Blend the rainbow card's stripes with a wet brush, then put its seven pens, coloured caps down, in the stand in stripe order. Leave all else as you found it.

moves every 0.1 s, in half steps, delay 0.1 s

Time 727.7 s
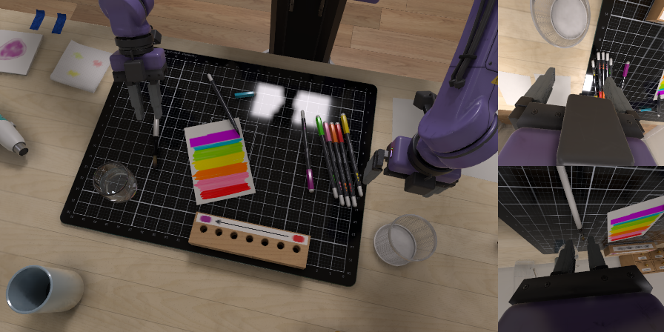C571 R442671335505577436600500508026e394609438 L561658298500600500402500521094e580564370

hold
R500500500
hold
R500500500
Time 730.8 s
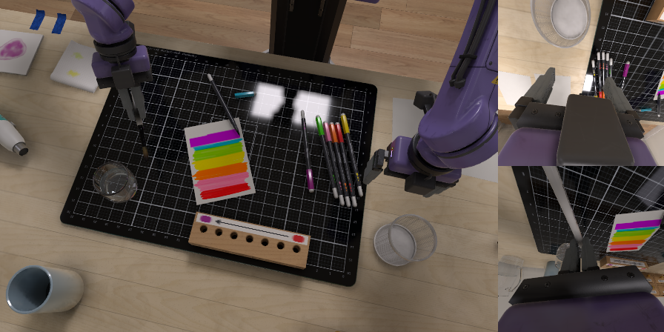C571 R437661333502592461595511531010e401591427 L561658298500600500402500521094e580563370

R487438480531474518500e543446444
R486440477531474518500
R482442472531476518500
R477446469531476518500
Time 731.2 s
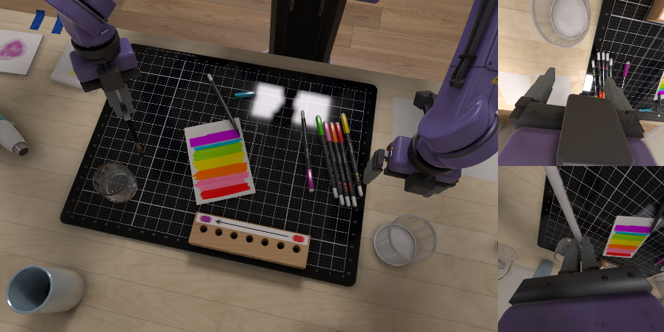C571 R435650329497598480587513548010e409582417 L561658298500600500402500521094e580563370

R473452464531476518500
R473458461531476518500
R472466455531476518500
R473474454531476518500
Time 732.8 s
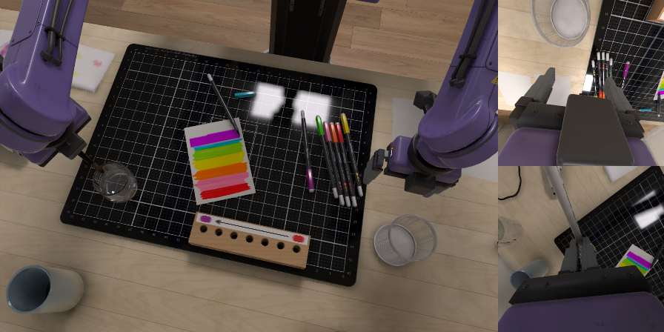C571 R420637307468592523558500581010e442592378 L561658298500600500402500521094e580563370

R504544498 L467504507493514507500
R509566494 L445508512488524511500
R514572490e493528488 L431510515486530515500
R519574486 L420512517485536516500
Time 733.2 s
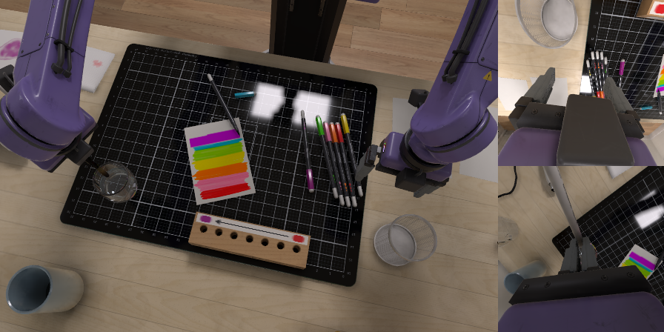C571 R421645306468592523559500581010e441594377 L554659300495600495405497530094e581562372

R519570486500498500500 L417512518483536515500
R516550494 L416512519482536517500
R512530503 L416510519482536517500
R505510503 L416510519484538518500
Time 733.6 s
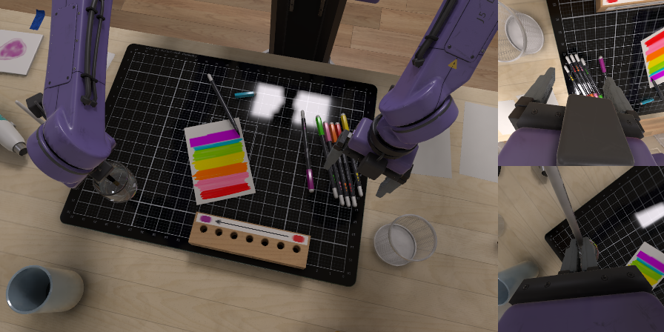C571 R424656304468592523558500581010e441598375 L540661303484598487415492552094e582562372

R498502499 L416510519484538518500
R492500490 L416512519484538518500
R490500486 L417514518484536518500
R495498492 L417512518484536518500
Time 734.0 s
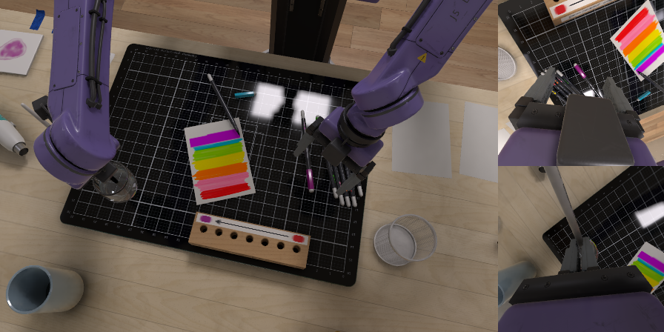C571 R424657304468592523558500581010e442600374 L524663306470594483430491571094e583564370

R502494504 L416512519484536518500
R501476513 L416510519483538520500
R493456515 L418512521481538519500
R487440513 L419516519484538518500
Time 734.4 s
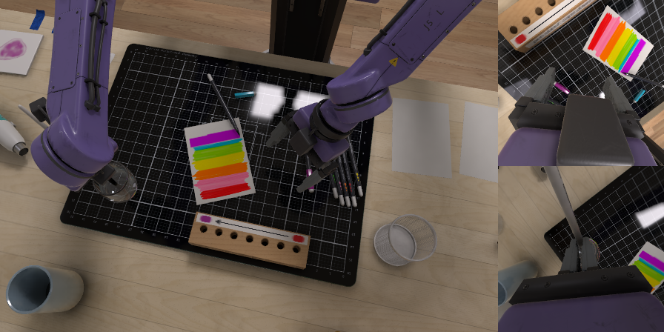C571 R423655304468592523558500582010e441597376 L509665309456588482450492586094e584568364

R485432512 L420522517484536518500
R487428513 L428534515485534516500
R498430518 L439544513486530515500
R533446533500498500500e484450532 L460552510491520511500
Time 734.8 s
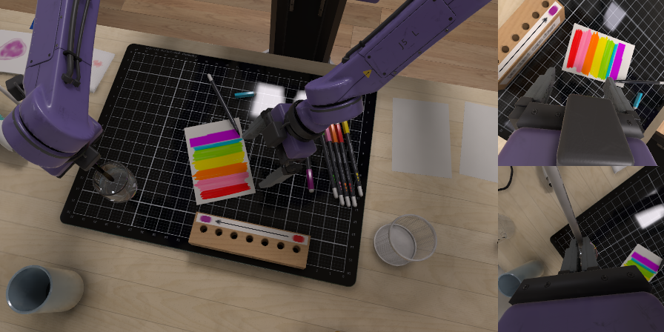C571 R421643306468592522558500582010e441592378 L495670312444581484470498596094e583577356

R570470550501494498500 L478552505
R594504561499488497500 L493542503
R602530563499484494500 L499530502
R600554560499482494500 L502522501
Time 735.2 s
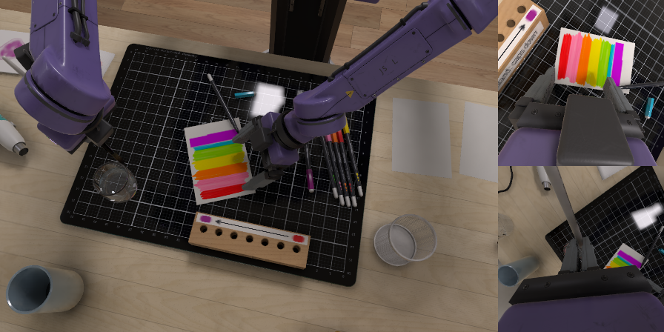C571 R432638315467592520554501584010e436581387 L491678313440579486477500597094e582583352

R594568554499480494500e478488524 L501520498
R584580547499482494500 L501518498
R571584541499486494500 L501516498
R548580529500492496500 L500512500
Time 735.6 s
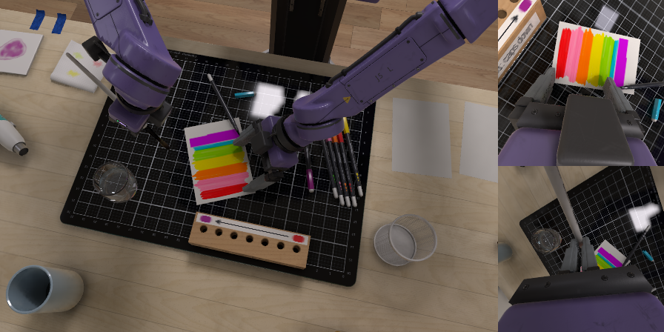C571 R449651324467593515544501590010e433580390 L491682313440579486477500597094e581585351

R527566517
R509542504
hold
hold
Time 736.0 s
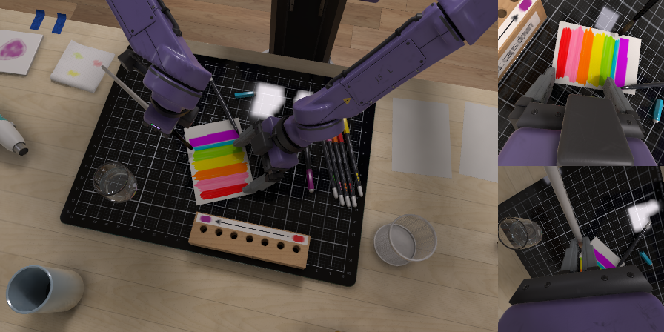C571 R454661327468594515541500591010e433582388 L491682313439578485477500597094e582585351

hold
hold
hold
hold
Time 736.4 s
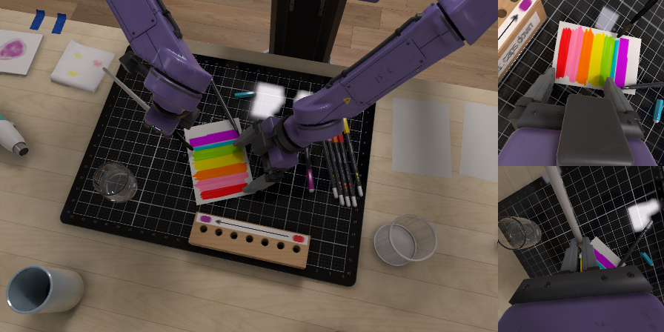C571 R454661327468594515541500591010e433582388 L491682313439578485477500597094e582585351

hold
hold
R494508498
R494516501
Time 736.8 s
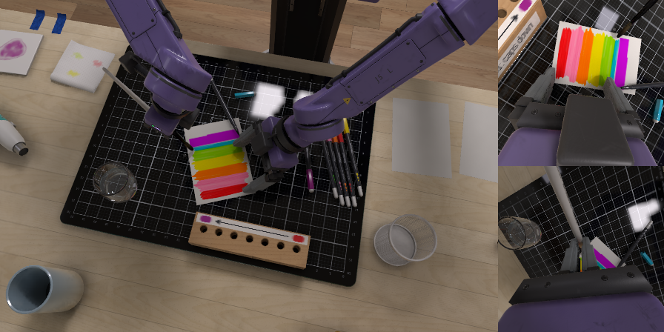C571 R454661327468594515541500591010e433582388 L491682313439578485477500597094e582585351

R511516505e497508498
R535508508
R555506511
R559506512
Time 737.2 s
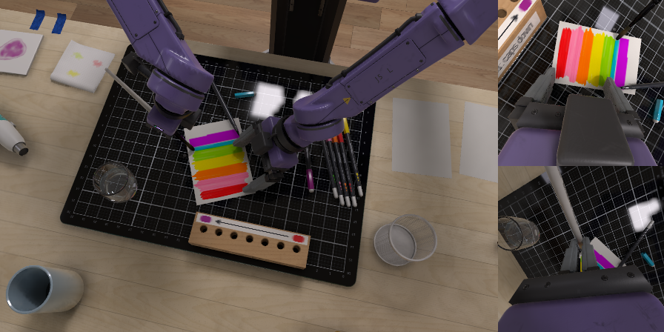C571 R456663328468594514542500591010e434582388 L491682313439578485476500597094e582585351

R559506512
R561506513499500497500
R561506513
R561504513e525496490
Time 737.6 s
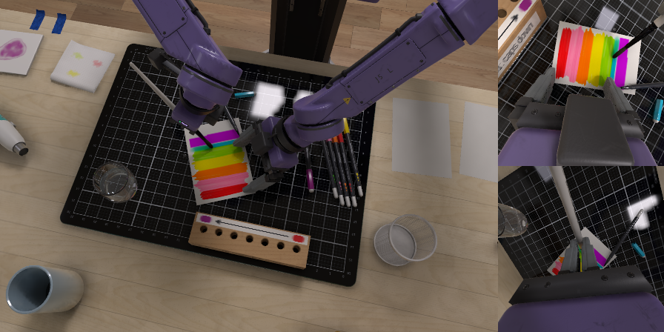C571 R466663331468594514542500591010e439580386 L491682313439578485477500597094e582585351

R560504515
R550504515
R515504510
R477504499
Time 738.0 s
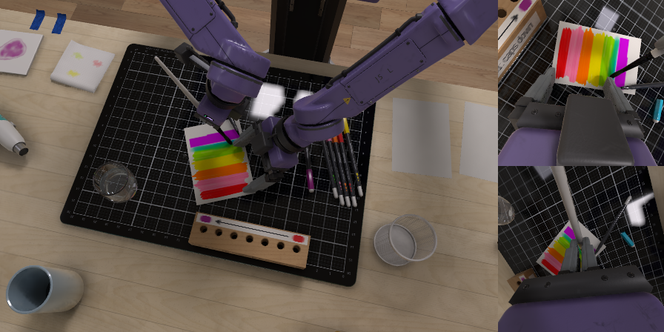C571 R476663334468594514541501591010e443579385 L491682313439578485477500597094e582585351

R449504491
R438502486
R436500485e465510510
R439500484e466512509
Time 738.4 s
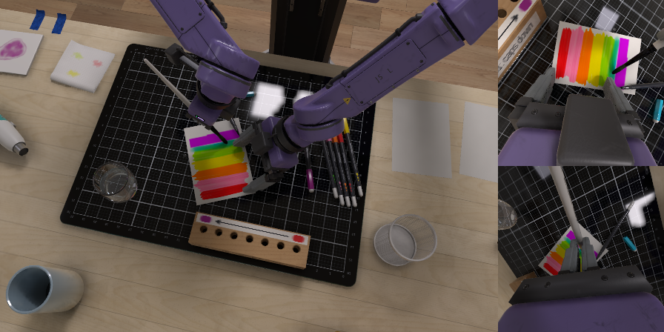C571 R468663333469594514541500591010e438580387 L491682313439578485476500597094e582585351

R439502484e467512510
R439502484e472510510
R438500486e471510512
R444500490
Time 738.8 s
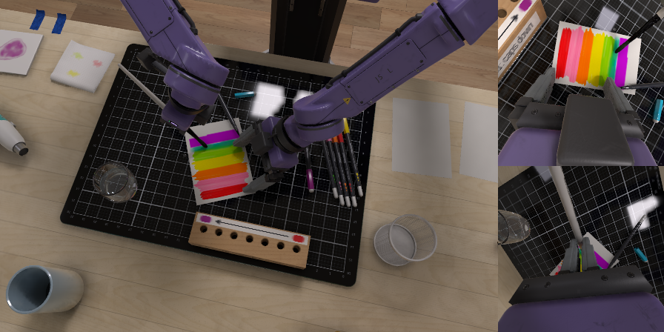C571 R457663330469594514541500591010e432582389 L491682313439578485476500597094e582585351

R478500500
R520502510
R550500515
R558500514
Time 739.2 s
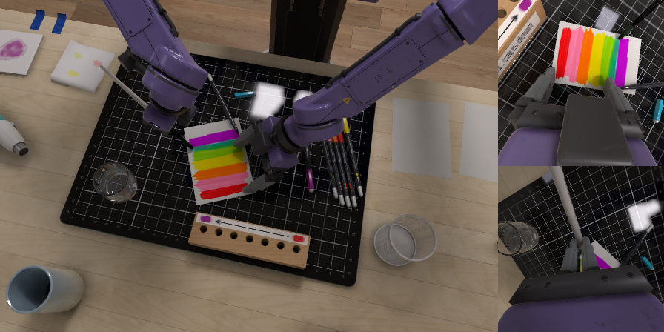C571 R454663330469594514541500591010e432581389 L491682313439578485476500597094e582585351

R558502514
R558502514e526494489
R558502514e526496489
R558502514e526496489
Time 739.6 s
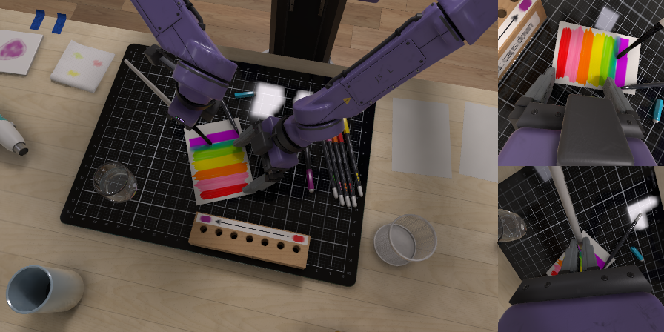C571 R465663333468594514541500591010e437580388 L491682313439578485476500597094e582585351

R557502515
R550502515
R514502511
R475502503
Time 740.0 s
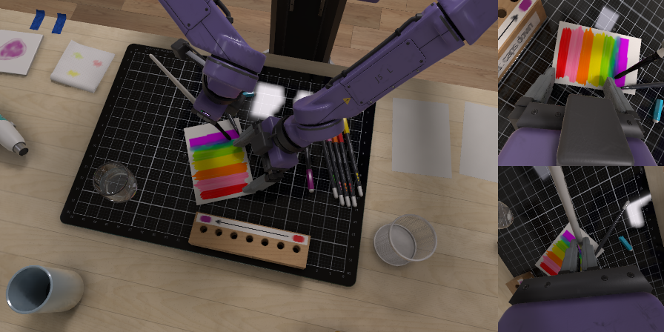C571 R474663336468594514541500591010e441578386 L491682313439578485477500597094e582585351

R447502494
R439502487
R440500485e466512512
R442500484e467514510
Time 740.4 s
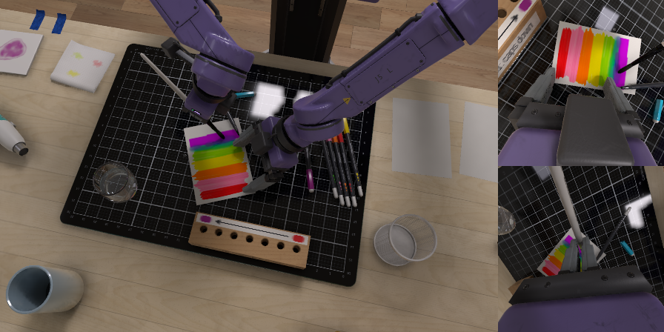C571 R466664335469594514541500591010e436579389 L491682313439578485476500597094e582585351

R440502485
R440502485
R441502488
R448500492
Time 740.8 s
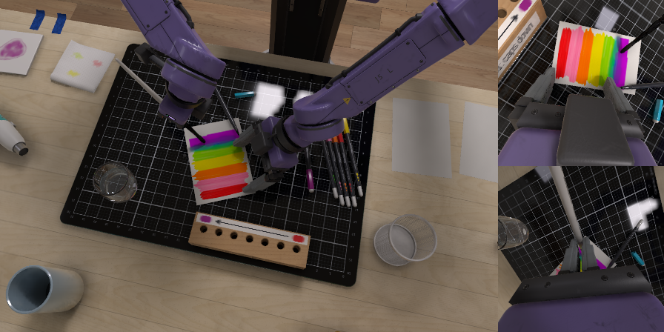C571 R456664333469594514541500591010e430581391 L491682313439578485476500597094e582585351

R478500500
R518500512
R548500514e517492492
R558500514
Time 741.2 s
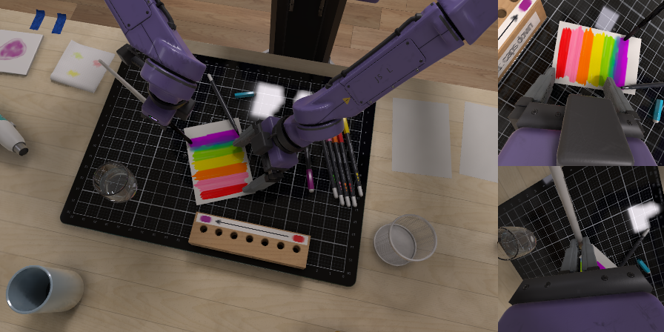C571 R453663334469594514541500591010e430580392 L491682313439578485476500597094e582585351

R556502513
R556502513
R556502513
R558502514
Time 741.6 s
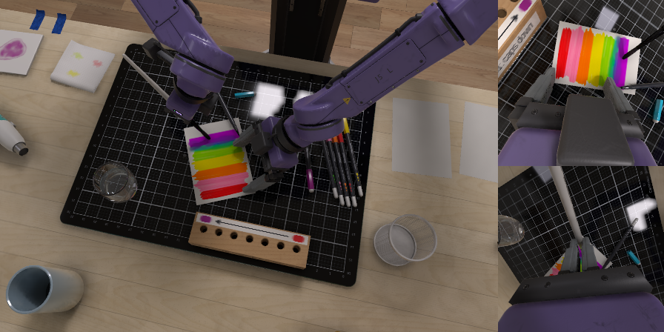C571 R464663336468594514541500591010e435579389 L491682313439578485476500597094e582585351

R555502514
R549502517e522496492
R515502510e501502498
R480502501
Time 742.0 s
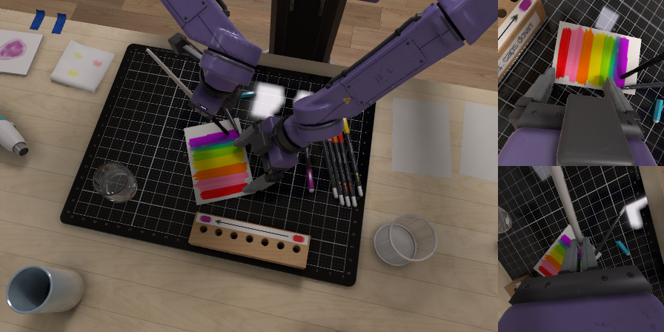C571 R473664339468594514541500591010e439578388 L491682313439578485477500597094e582585351

R451502492
R443502489
R444500487
R447500487
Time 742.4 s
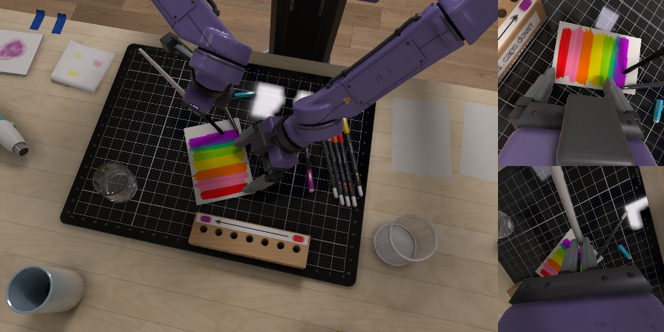C571 R465664338469594514541500591010e434579391 L491682313439578485476500597094e582585351

R446502484
R446502484e472514510
R445502486e470516509
R449500486
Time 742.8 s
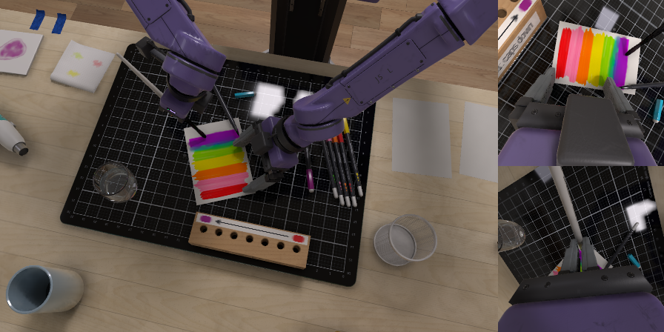C571 R456664336469594514541500591010e429581392 L491682313439578485476500597094e582585351

R466492483
R487482475
R509480446
R521486416
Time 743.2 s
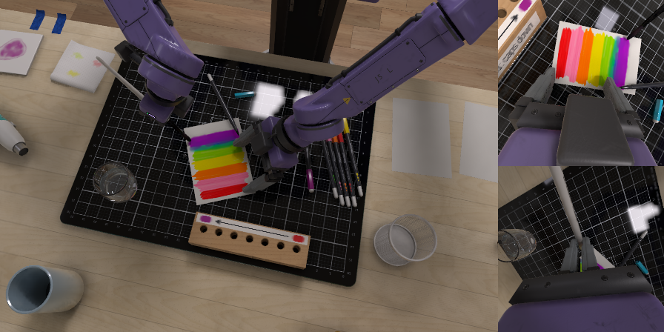C571 R450662332469594514541500591010e429581392 L491682313439578485476500597094e582585351

R526494390
R528502380e577554426
R527508384e578566427
R524516396
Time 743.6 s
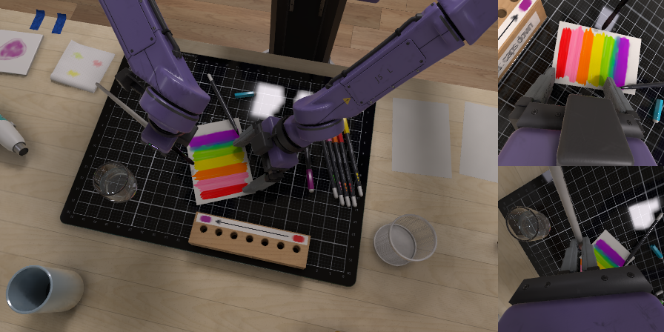C571 R455660314469594515542499591010e443590379 L491682313439578485476500597094e582585351

R518520428
R511520457
R505514482
hold
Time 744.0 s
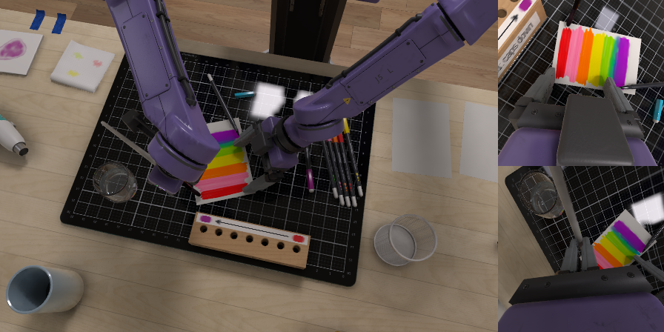C571 R458663302469594515542500591010e451598373 L491682313439578485476500597094e582585351

hold
hold
R517502504
R533502507
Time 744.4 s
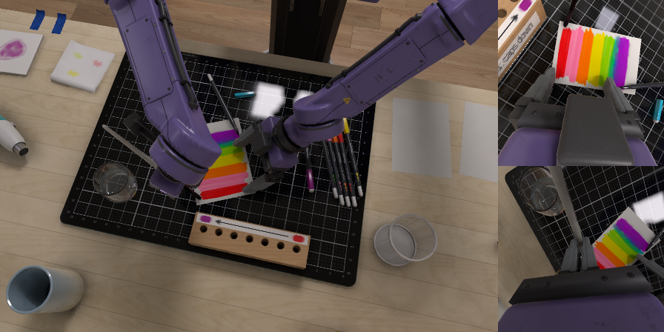C571 R458664301469594514541500591010e451598373 L491682313439578485476500597094e582585351

R548504510
R550504511
R552504512
R552504512
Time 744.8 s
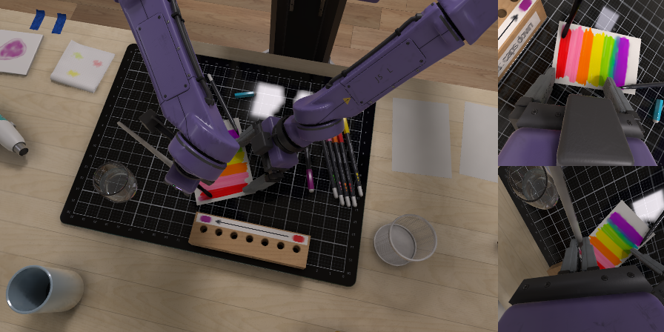C571 R466664304468594514541500591010e455596373 L491682313439578485476500597094e582585351

R551502509
R553502510
R551502514e516498498
R544502517
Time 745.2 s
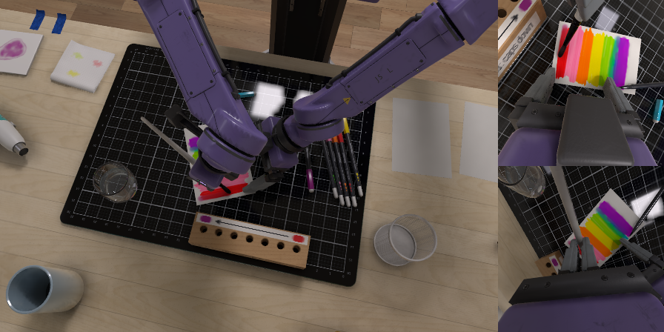C571 R476664306468594514541500591010e459595372 L491682313439578485476500597094e582585351

R510502511
R475502503
R449502493
R443502489
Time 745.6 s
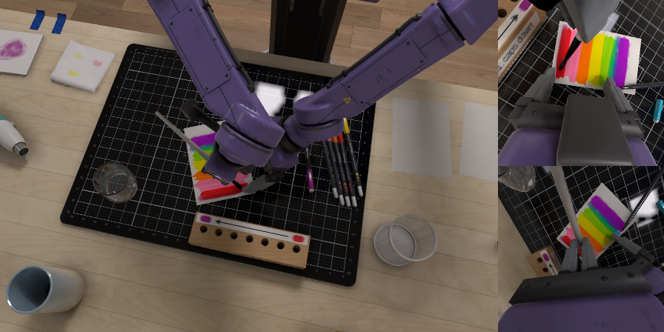C571 R477664308469594514541500591010e456594373 L491682313439578485476500597094e582585351

R444502487
R445502486
R443502485
R443502485
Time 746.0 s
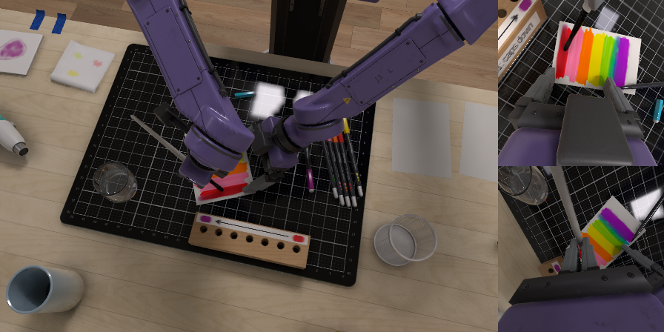C571 R467664306469594514541500591010e452595373 L491682313439578485476500597094e582585351

R443502489
R451502495e473508504
R483502504
R520502513
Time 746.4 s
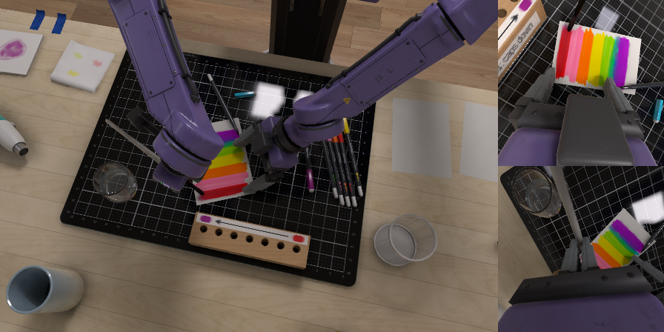C571 R457664304469594514541500591010e448596374 L491682313439578485476500597094e582585351

R550502518
R560502517
R562502514
R561502513
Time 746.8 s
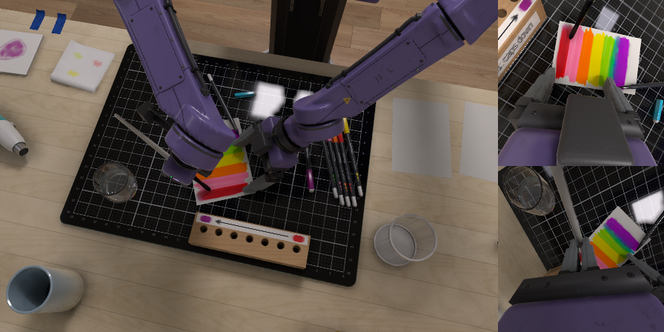C571 R465664307468594514541501591010e451593374 L491682313439578485476500597094e582585351

R559502512
R559502512
R558502516e522498495
R550502518
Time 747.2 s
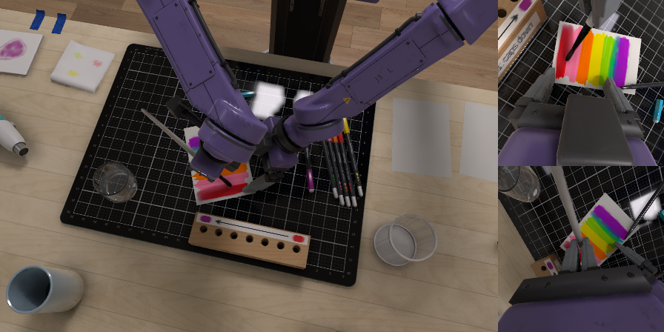C571 R476664310468594514542500591010e456592374 L491682313439578485476500597094e582585351

R516502513
R476502501
R446502491
R437502488
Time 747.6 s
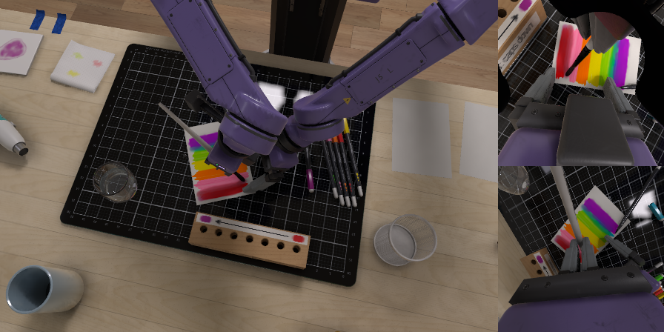C571 R478664312469594514541500591010e454591375 L491682313439578485476500597094e582585351

R436502485
R439502484
R439500484
R440500485
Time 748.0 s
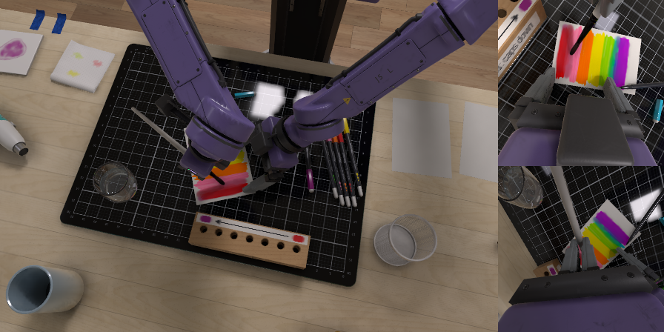C571 R467664309469594514541500591010e449592375 L491682313439578485476500597094e582585351

R437500490e466510504
R443502496
R476502508
R518502516
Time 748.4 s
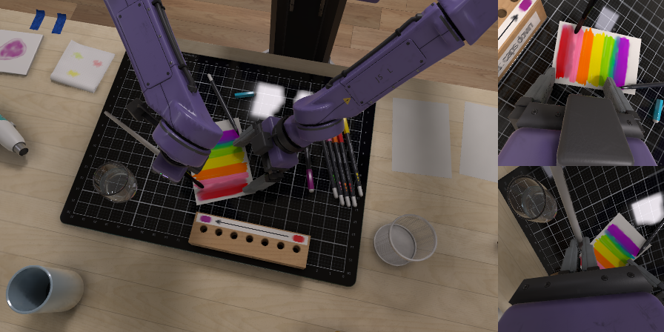C571 R456664308469594514542500591010e444593377 L491682313439578485476500597094e582585351

R552502519
R560502517
R562502514
R558502514
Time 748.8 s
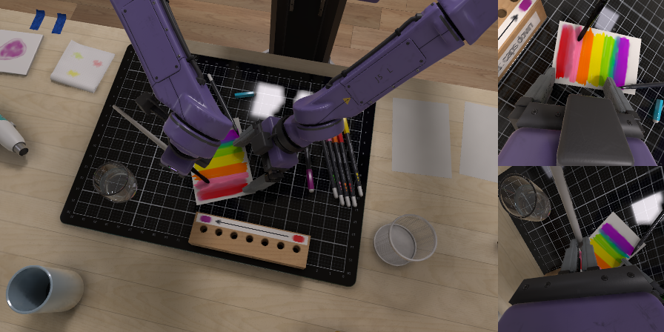C571 R464664311468594514541501591010e447590377 L491682313439578485476500597094e582585351

R561502513
R559502512
R558500516e524496496
R550502518
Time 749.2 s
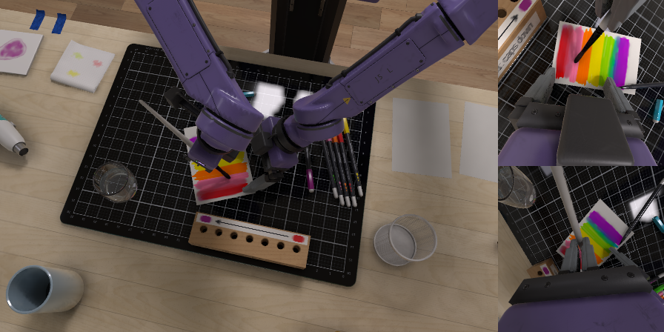C571 R475664314468594514541500591010e453589376 L491682313439578485476500597094e582585351

R514502511
R475502503
R445502493
R437502488
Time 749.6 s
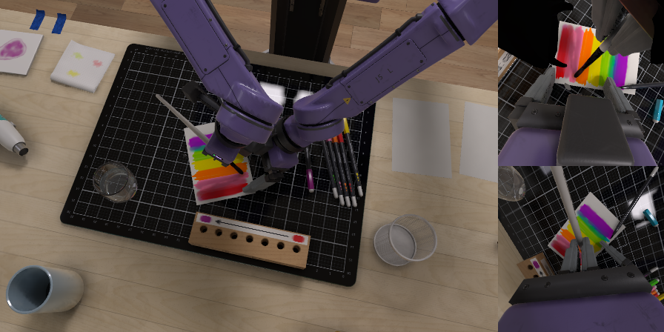C571 R476664316469594514541500591010e451588377 L491682313439578485476500597094e582585351

R439500484
R439500484
R439500484e469512504
R439502484
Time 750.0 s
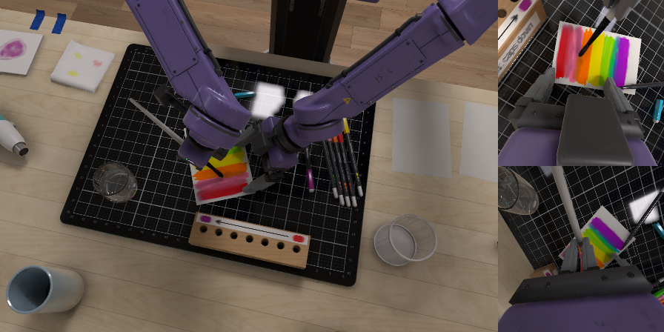C571 R465664314469594514541500591010e446589378 L491682313439578485476500597094e582585351

R439502487
R445502493
R478502505
R516502513
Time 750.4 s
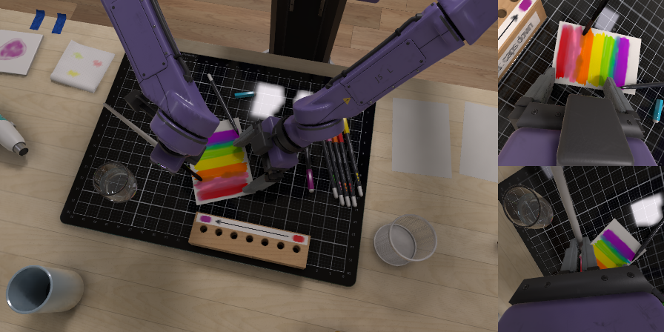C571 R455664312469594514542500591010e441590379 L491682313439578485476500597094e582585351

R547502516
R558502514
R559502512
R558502514e523496494
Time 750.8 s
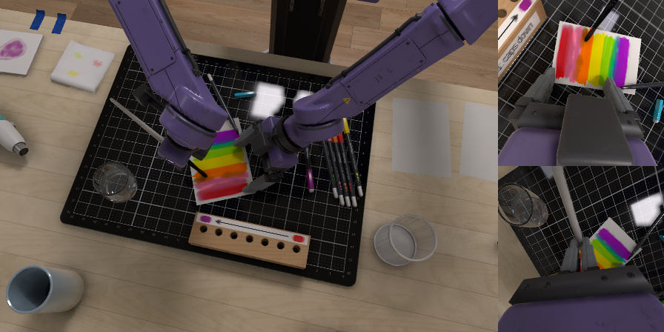C571 R462664315468594514541501591010e445588379 L491682313439578485476500597094e582585351

R556502513e522498492
R556502513
R557502511
R553502510
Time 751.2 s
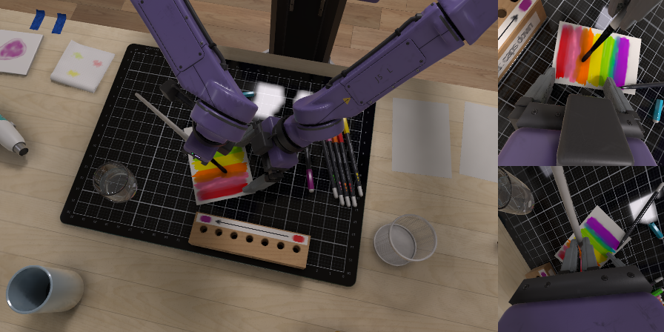C571 R472664317468594514541500591010e449587378 L491682313439578485476500597094e582585351

R536502507
hold
R504502500
hold
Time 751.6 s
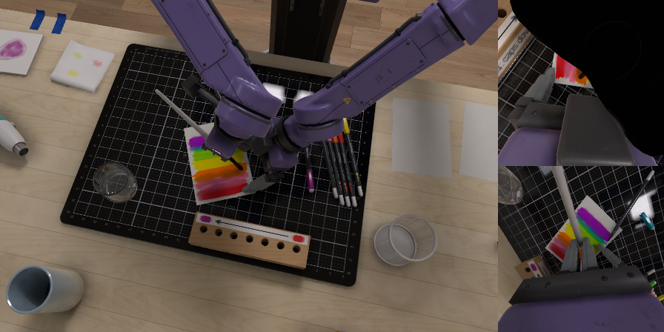C571 R478665319469594514541500591010e452587377 L491682313439578485476500597094e582585351

hold
hold
R477500502
R456500505
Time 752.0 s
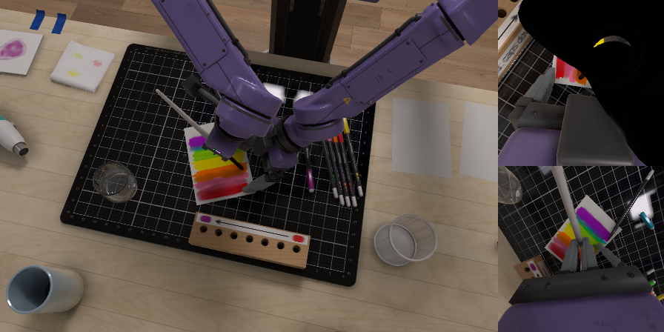C571 R478665319469594514541500591010e451587378 L491682313439578485476500597094e582585351

R441502500
R439502491e464506508
R440502485e468512505
R443502485
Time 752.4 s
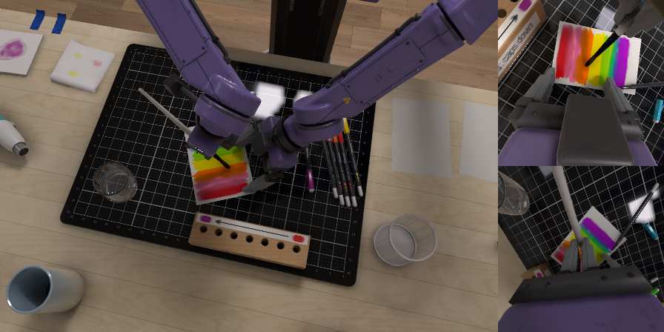C571 R469665319469594514541500591010e444587379 L491682313439578485476500597094e582585351

R442502486
R442500486
R441500488
R448500492
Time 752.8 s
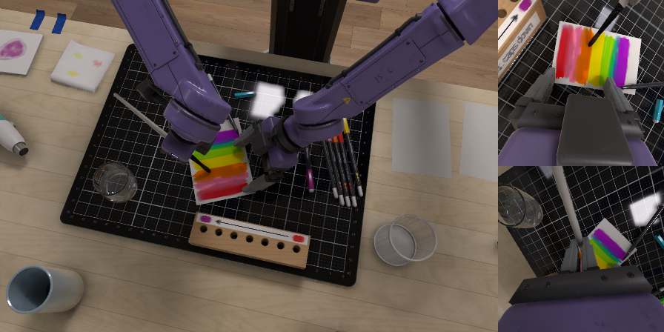C571 R458665316469594514541500591010e440588381 L491682313439578485476500597094e582585351

R481502504
R520502513
R550502518e514492497
R561500516e520494494
